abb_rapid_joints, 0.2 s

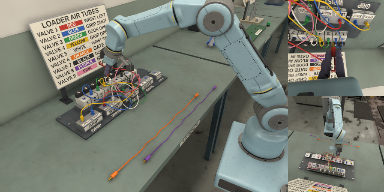R joints -19 32 -11 77 -7 56 -18, 688 131 1057, 39 7 -92, -18 98 0, 12. Torso joints 470. Base. Camera 160 735 1472, 42 -71 -57, -87 -49 -3
MoveAbsJ [-18.5,32.3,-10.7,77.4,-7.4,55.7,-18.2], vmax, fine, tool0;
g_MoveTo 11.6;
Set_torso [469.7];
Set_base [0.0,0.0,0.0];

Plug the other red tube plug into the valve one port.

MoveAbsJ [-22.8,37.4,-14.1,73.0,-5.6,47.5,-8.7], vmax, fine, tool0;
g_MoveTo 0.5;
Set_base [-0.1,-0.1,0.0];
